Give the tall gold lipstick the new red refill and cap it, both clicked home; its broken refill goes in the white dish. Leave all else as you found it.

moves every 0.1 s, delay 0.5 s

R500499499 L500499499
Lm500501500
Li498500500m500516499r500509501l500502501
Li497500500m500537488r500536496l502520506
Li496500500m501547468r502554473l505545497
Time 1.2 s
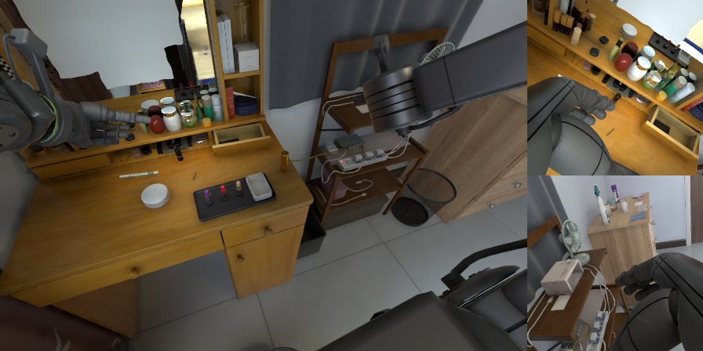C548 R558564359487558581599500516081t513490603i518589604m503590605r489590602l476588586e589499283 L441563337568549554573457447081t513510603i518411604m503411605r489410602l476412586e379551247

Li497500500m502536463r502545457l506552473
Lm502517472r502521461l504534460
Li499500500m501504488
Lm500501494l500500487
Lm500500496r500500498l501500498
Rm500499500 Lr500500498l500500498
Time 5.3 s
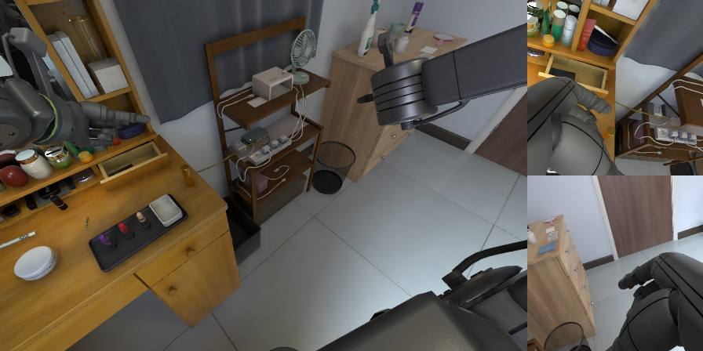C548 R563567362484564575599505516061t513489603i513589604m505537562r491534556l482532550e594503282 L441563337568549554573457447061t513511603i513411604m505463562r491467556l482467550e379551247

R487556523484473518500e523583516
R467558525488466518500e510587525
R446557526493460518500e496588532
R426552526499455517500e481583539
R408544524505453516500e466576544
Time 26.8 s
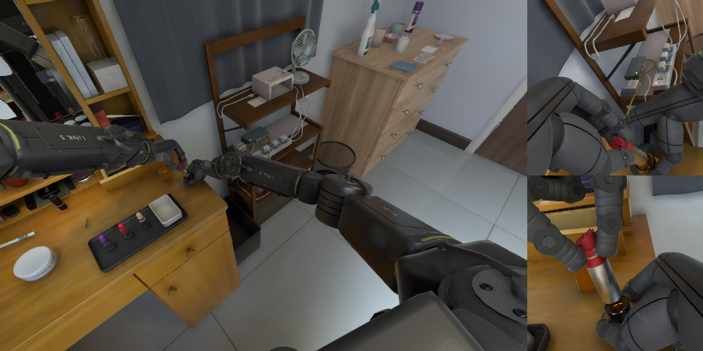C548 R439641368432564464453500588000t516532602i515541602m505539552r491536547l482535543e537597318 L440621367524597507487510401006t512470604i520453606m506450605r492466548l482466544e415539281

R505497501t498495500i499507500m500500502r500500501l500500501 L491500472498520505500t502488496i499506498r500499500e478504487
R506496501t497486501i498518502m500497505r501497503l501497503 L491501471498520505500m500506498e477507486
R506495502t497484501i498521502m500497508r500498505l500499503 L491501471498520505500t501489497e479508487
R506495502t498490501i499514502m500499504r500499503l500499505 L491502472498520505500e481509487
R506494502i499505501m500500505r500500502l500500504 L492504476498518505500e485510490
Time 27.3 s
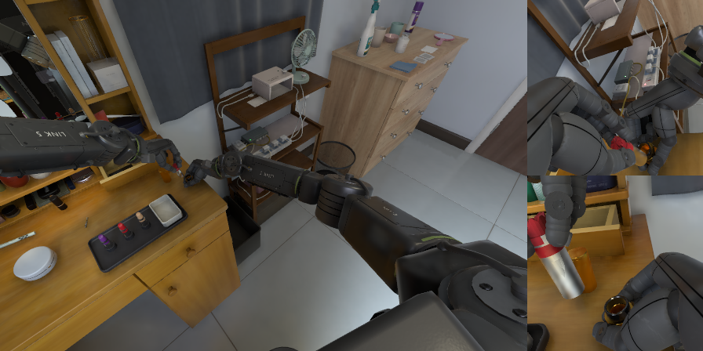C548 R439641368432564464453500588001t516529603i515544603m505540552r491536547l482535543e538597318 L437617361520598502469508405007t513471604i520453606m505450605r491464547l482465543e408536276

R506495502m500500503r500501503 L494507481499515504500e487515493
R505496501i500499500l501499502 L496512487499509502500e490518496
R503498500r500501503l501500501 L498516491
Rm500500501r500500502 L499513495t500489496
Rl500500501
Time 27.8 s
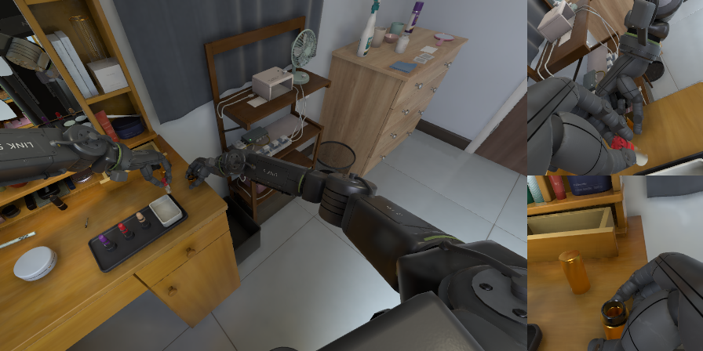C548 R442640370432565465453500588025t513514604i513565605m505537559r491534551l481534547e540596319 L433618348511599495441503419007t513471605i521453606m506450605r492464547l482465542e399538269

Rr500499501
hold
hold
R502500499 L500506497
R504501499 L500512496
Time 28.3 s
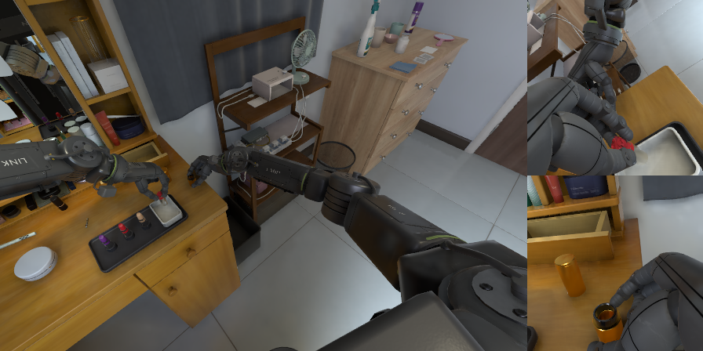C548 R443639371432565465453500588024t513514604i513564605m505537562r492535555l482533550e541596319 L431624343508599493433500426007t513471605i521453606m506450606r492464547l482465542e396544268

R504501499499500500500 L500517496
L500516498
L501513498
L501508499
L501504499
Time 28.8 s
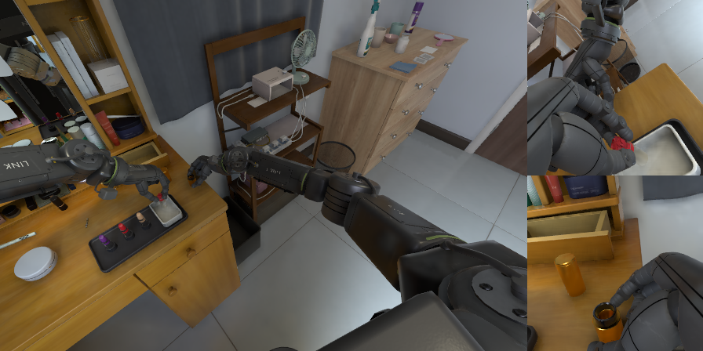C548 R443639371432564465453500588024t513514604i513564605m505537562r492534556l482533550e541596319 L431626343508599493433500426007t513471604i521453606m506450606r492464547l482465542e396545268

hold
hold
hold
R500499500t500505500i500495500 Lt501495499i499503499m500503499
R500499500501500501500 L500500499t500500501i500500501m500500501
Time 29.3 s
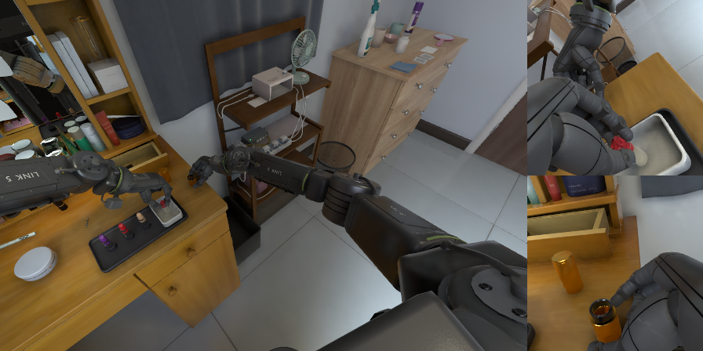C548 R444640371432564464453501588024t513514604i513564605m505537562r492534556l482533550e541596319 L431631343508599493433500426007t513471604i521453606m506450605r492464547l482465542e396549269

Ri500495500 Lt500501500i500499500m500499500
Rt500504500i500495500 Lt500501500i500498500m500498500
Ri500495500 Lt500502499i500498499m500497499
Rt500503500i500495500 L500497499i500497500m500497500
Rt500504500i500495500 L500490499t500508500i500489500m500492500r500501503l500501503
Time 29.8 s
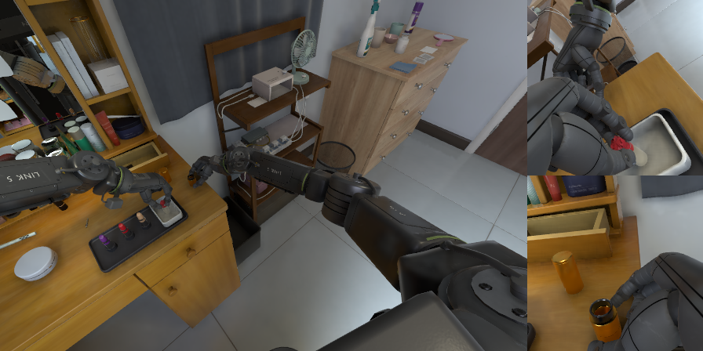C548 R444640371432564464453500588018t513518604i513560605m505537562r492534556l482533550e541596319 L431631343508599493433500426009t513473605i521452607m506450606r492464547l482465542e396549269

Ri500494500 L499481499t500506500i499491500m500494500
Rt500501500i500497499 L496475497500499500500r500502506l501502505
Rt500506499i501493498m500500499r500500499l500500499 L491473494500497500500r500500503l500501502e492485489
Rt501510497i502491496m500500497r500500497l501500498 L483479486499491499500r500500503l501502503e485486481
Ri501491497 L476486479499486499500r500500502e481486475
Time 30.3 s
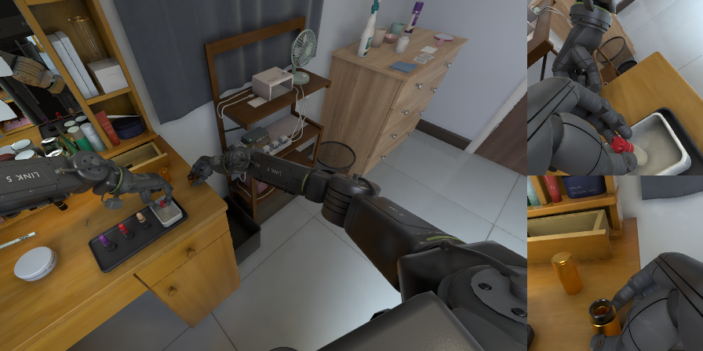C548 R444640371432564464453499588013t513521604i513555606m505537562r492534556l482533550e541597318 L431631343508599493433500426017t513476604i521448606m506445605r492464547l482465543e396548269

R500498499t501511497i501490497m500500497l501500498 L470491472499482498500l501501502e481481471
Rm500500497r500500498l501500498 L467493469499480498500r500500502e483479470
Rr500500498 L468494470499481498500
Rm500500497r500500498l500500498 L471495473499483499500r500500501l500499501
L478497479499487499500r500501501e490492478
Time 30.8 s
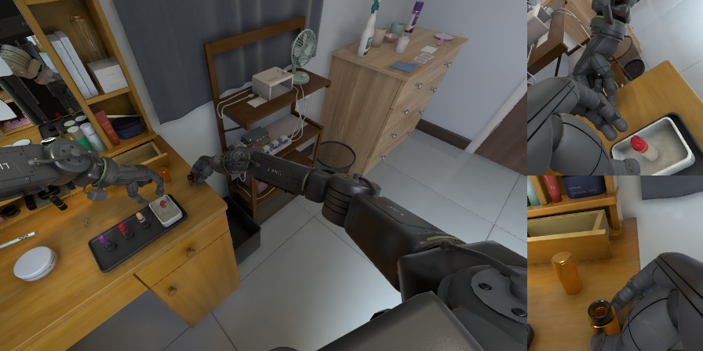C548 R444640371432564464453499588011t513522604i513553605m505537560r492534553l482533549e541597318 L425621339509599493440500420026t513480604i520441606m506441605r492465553l482468548e391540262

Rm500500498r500500498l500500498 L484497484499491499500e491498482
Rm500500498r500500498 L492498491499495500500e493503489
Le497503496
Rm500500498r500501498l500501499 L500499499
hold
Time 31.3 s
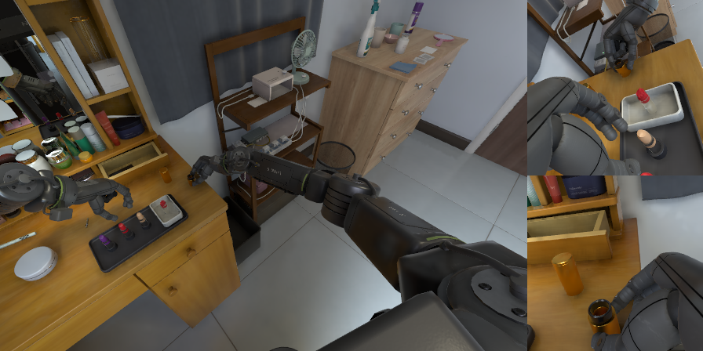C548 R444640371432564464453499588011t513522604i513553605m505537556r492534551l482533546e541597319 L412619327514599496464501407026t513480604i520441606m506441605r492466555l482467550e384532249

L501499499500500500500
L501501499
Rm500501499r500501499l500501499 L502508499
L503516499
L505523499
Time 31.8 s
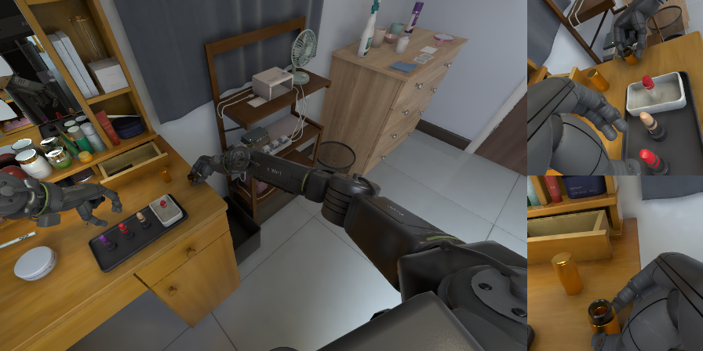C548 R444639371432564464453499588011t513522604i513553605m505537553r492534548l482534544e541596319 L410619325514599495469500405026t513480604i520441606m506441605r492466556l482467550e383532246

L505525499500500499500
L505524498
L504520498
L502513499
hold
hold
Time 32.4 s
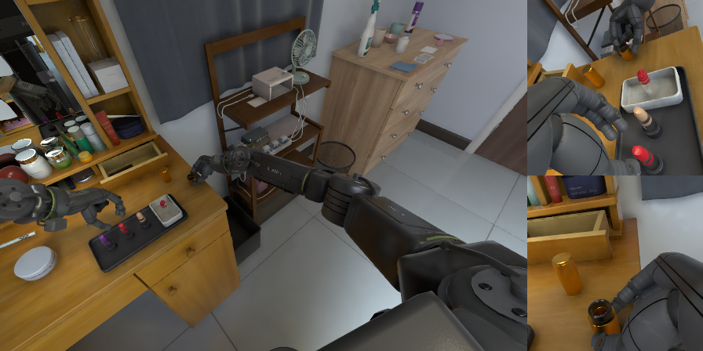C548 R444639371432564464453499588011t513522604i513553605m505538552r492535547l482535543e541596319 L411625325514599495469500405026t513480604i520441606m506441605r492466556l482467550e383536249

hold
hold
hold
L501500498t500495500i500507500m500505500
L502501498500499501500
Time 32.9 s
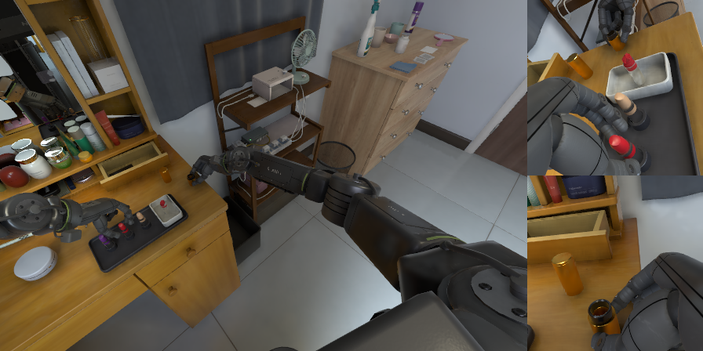C548 R444639371432564464453499588011t513522604i513553605m505538552r492535547l482535543e541596319 L412632325515599495469500405026t513480604i520441606m506441605r492466556l482467550e383540250

Lt500495500i500507499m500505500
L501500499t500496500i500507499m500505500
Lt500496500i500506500m500505500
Lt500496500m500505500
Lt500499500i500505500m500506500
L501500499t500497499i500502499m499502499
Lt500492497i499503498m499503498r500500498l500500499
L501498499t501488496i499503498m499503497l500500498
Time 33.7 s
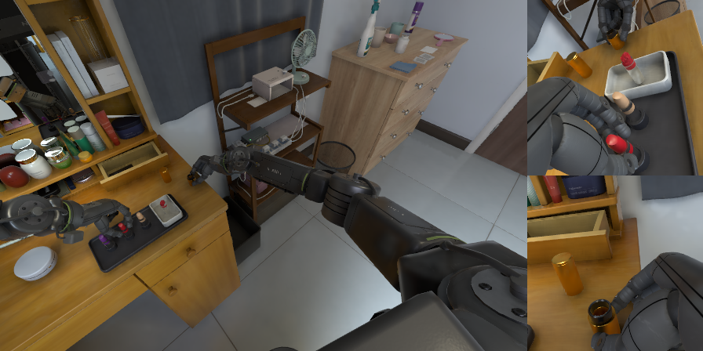C548 R444639371432564464453499588011t513522604i513553605m505538552r492535547l482535543e541596319 L412632324515599495469500405012t513474605i520451605m506448605r492466556l482467550e383540251

L501489499m500504498r500500497l501500498
Rt500511498r499501500 L501478499i499505499m500505498l501500498
L502467500t500491498r500500498l501500498e500482491
L504461503i499505498m500506498r500500498l500500498e501482492
L510462513e507483502
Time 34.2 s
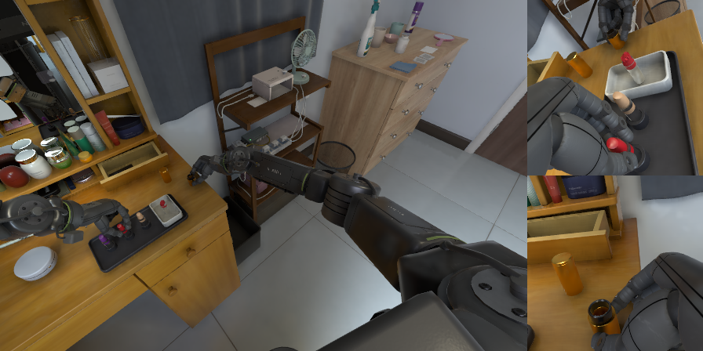C548 R444639371432564464453499588011t513522604i513553605m505538552r492535547l482535543e541596319 L412632324515599495470500405008t513473604i520454605m505451605r492466555l482467549e383540251

L517468524500501500500r500500498l500500498
L526479536
L532489545500501500500r500500498l500499498
L536496550
L537499551501501500500
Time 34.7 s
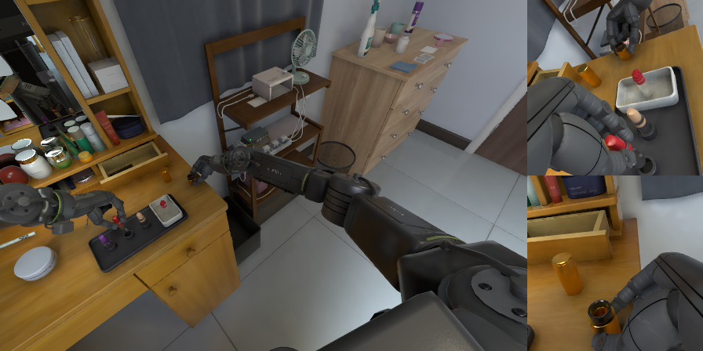C548 R444639371432564464453499588011t512522604i513553605m505538552r491536547l482535543e541597319 L412621325515599495470500405007t513472604i520454605m505450605r492466551l482467546e384532248

L537500551501501500500i499504499r500499499l500499499
L536500550501501500500
L534502548501501500500
L530504543501501500500
L524509533r499499499
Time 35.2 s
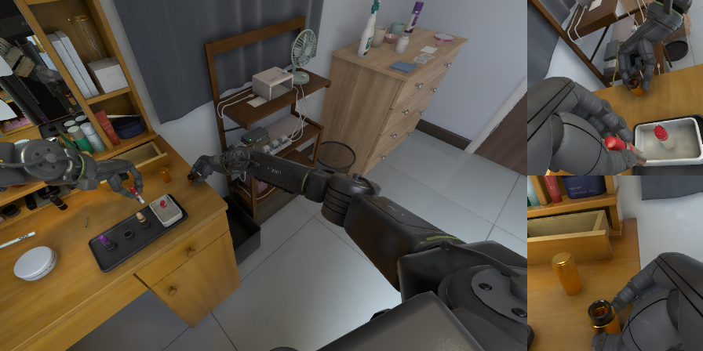C548 R444639371432564464453499588011t512522604i513553605m505538552r491536547l482535543e541596319 L424614343514599494468499405007t513472604i520454605m505450606r492467549l482466544e396532264

L517514523
L510518513
L505519506
L502514501
hold
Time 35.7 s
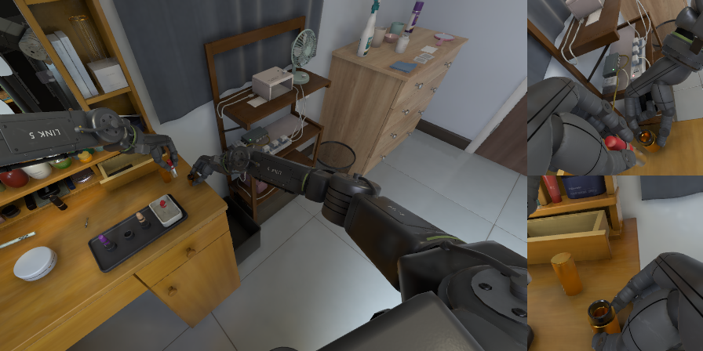C548 R444639371432564464453499588011t512522604i513553605m505538552r491536547l482535543e541596319 L439614365514599494466499406007t513472604i520454605m505450606r492466548l482465543e412543279

L500501499
hold
hold
hold
hold
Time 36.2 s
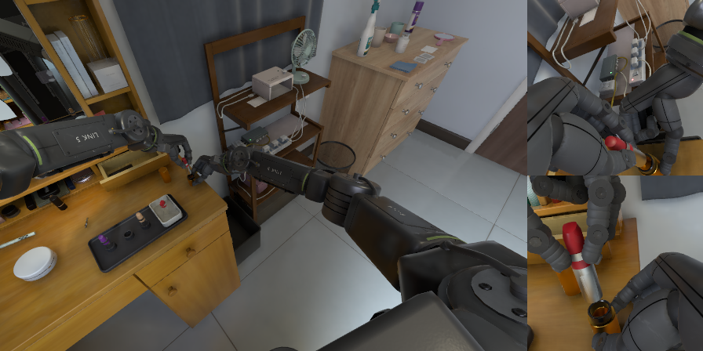C548 R444639371432564464453499588011t512522604i513553605m505538552r491536547l482535543e541596318 L443622370514599494466500406007t513472604i520454605m505450606r491465547l482465543e416551283

hold
L499498498
hold
hold
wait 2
L501501498500500502500
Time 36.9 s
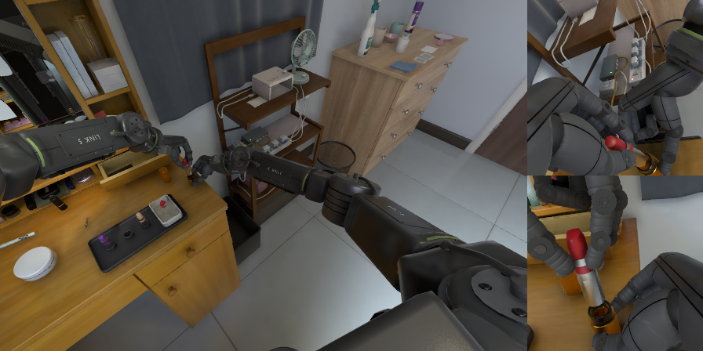C548 R444639371432564464453499588011t512522604i513553605m505538552r491536547l482535543e541596319 L443622370514599495466500406007t513472604i520454605m505450606r491465547l482465543e416551283

L503504499501500503500
L503505499501500503500
L502506498500500502500
L501506498
L500506498
L500506499
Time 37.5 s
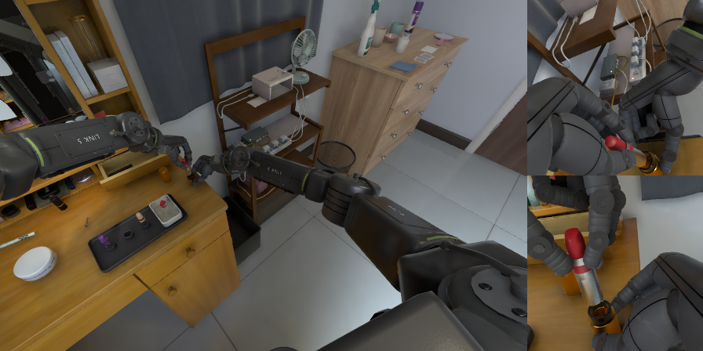C548 R444639371432564464453499588011t512522604i513553605m505538552r491536547l482535543e541596319 L443622370513599495466500406007t513472604i520454605m505450606r491465547l482465543e417550283

L500506498
L500506498
L500506498
Rt502511497i501491498 L500506499
L501506499
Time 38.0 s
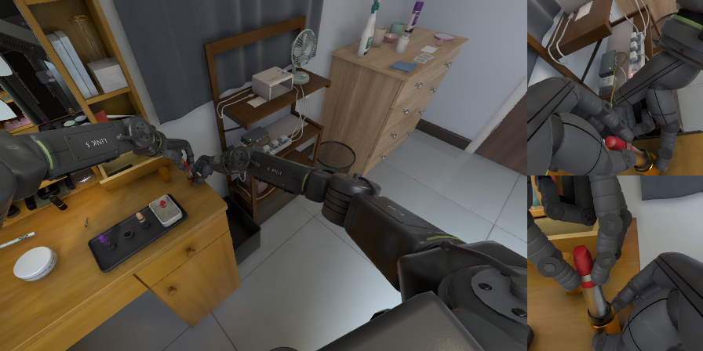C548 R444639371432564464453499588011t512522604i513553605m505538552r491536547l482535543e541596319 L443626370511599495466499406007t513472604i520454605m505450606r491465547l482465543e418552283

L501506498
L501506498
Rt501510498i502489497 L500506498
L500506498
L500499498
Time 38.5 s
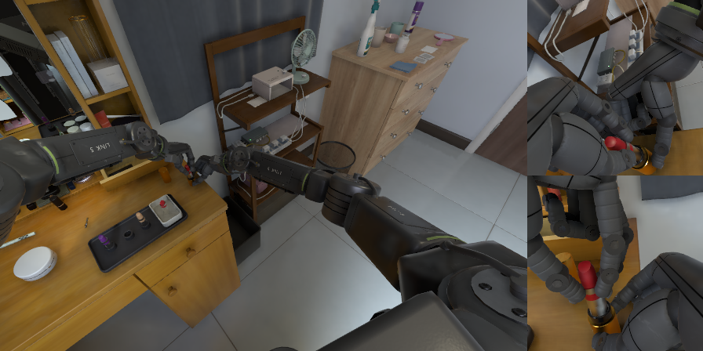C548 R444639371432564464453499588011t513523604i513554606m505538552r491536547l482535543e541596319 L443628370511599495466499406007t513472604i520454605m505450606r491465547l482465543e418554284

hold
hold
hold
hold
hold
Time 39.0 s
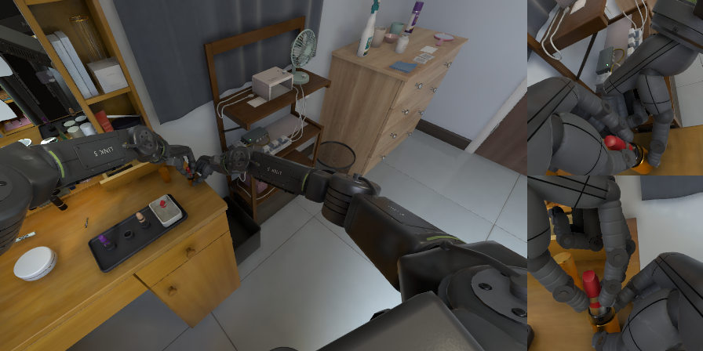C548 R444639371432564464453499588011t512523604i513554606m505538552r491536547l482535543e541597319 L443630370511599495466499406007t513472604i520454605m505450605r491465547l482465543e419556284

Lt501489496i498505498m500507496r500499500
Lt501482493i498508497m499510495
Lt502480492i498509496m499511494
L500500498i498510496
L500502498m500512494
L500503498
